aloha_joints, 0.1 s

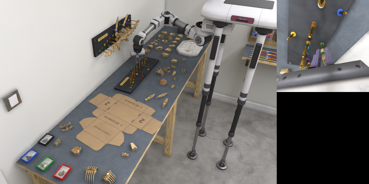R joints 21 103 -101 105 -90 86 -46, 703 203 70, 16 -20 -97, 78 63 0, 15. Torso joints 668. Base. Camera -130 1753 1062, 38 -71 -60, -89 -46 -1
[0.370, 1.804, -1.762, 1.835, -1.578, 1.505, -0.802, 0.14, 0.668, 0.000, 0.000, 0.000]

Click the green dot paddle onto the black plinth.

[0.368, 1.800, -1.768, 1.834, -1.584, 1.501, -0.799, 0.00, 0.668, 0.000, 0.000, 0.000]
